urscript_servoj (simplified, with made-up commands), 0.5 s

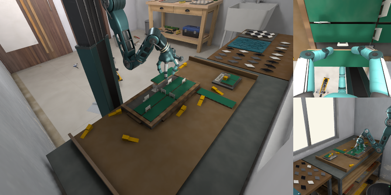R joints 23 7 135 35 -111 146, 389 -69 91, 3 -1 -100, -84 -54 -2, 64, tips 0 -35 151, 32 18 151, -42 25 152. Torso joints 635. Base. Camera 521 -842 563, -26 72 -64, 96 28 -7
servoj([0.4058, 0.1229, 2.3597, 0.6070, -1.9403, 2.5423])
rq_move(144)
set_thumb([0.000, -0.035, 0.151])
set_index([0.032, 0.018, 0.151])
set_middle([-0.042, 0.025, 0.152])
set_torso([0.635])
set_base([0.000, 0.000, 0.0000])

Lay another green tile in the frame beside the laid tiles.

servoj([0.4112, 0.0944, 2.3016, 0.5986, -1.8807, 2.4805])
rq_move(170)
set_thumb([0.000, -0.031, 0.150])
set_index([0.024, 0.013, 0.149])
set_middle([-0.026, 0.014, 0.149])
